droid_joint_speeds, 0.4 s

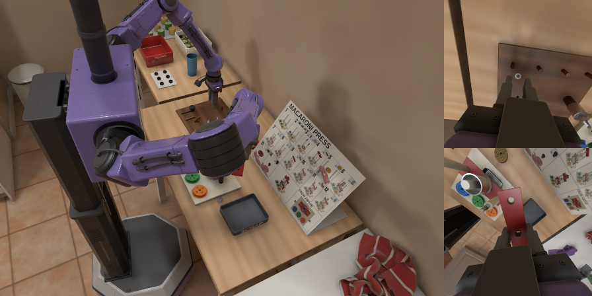R joints 133 33 48 118 -42 -75 19, 423 -124 1042, 0 0 -100, 92 -40 0, 36. L joints 120 45 8 94 -48 -39 37, 462 421 830, 0 0 -100, 20 -98 0, 26. Torso joints 814. Base. Camera 159 -769 1825, 20 64 -74, 97 -24 5

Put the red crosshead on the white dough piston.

[-0.15, -0.50, 0.47, -0.16, 0.13, -0.12, -0.39, 0.73, 0.00, 0.00, 0.00, 0.00, 0.00, 0.00, 0.00, 0.72, 0.000, 0.000, 0.000, 0.000]
